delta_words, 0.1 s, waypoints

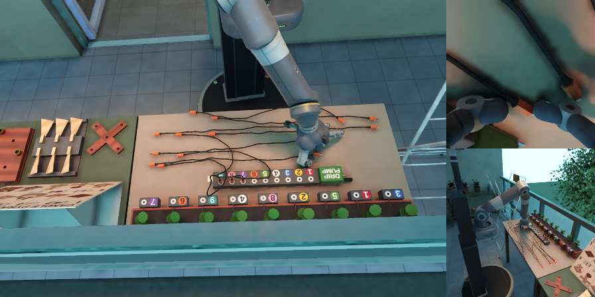R 275 1003 423, 30 94 -18, 65 -6 76, 25, tips 0 -25 157, 30 125 157, 0 24 160, -30 123 158. Base. Camera 1009, -6 91 41, 100 7 0

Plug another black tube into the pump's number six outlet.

R right 1 down 3 near 1 tipnear 2 tipleft 2 open 1t500499500i500500500m500500500r500502499 B500500499
